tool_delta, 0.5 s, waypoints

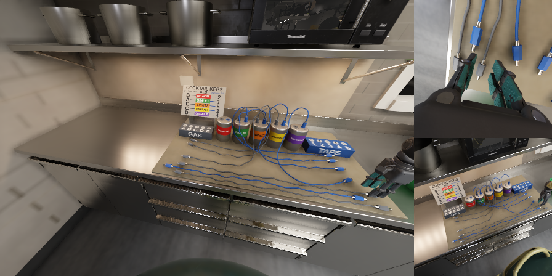R 732 539 354, -1 100 -1, 22 1 98, 36. Base. Camera 603, 0 60 80, 100 0 0

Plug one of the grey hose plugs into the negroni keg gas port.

R501500510500500500493 B500500500
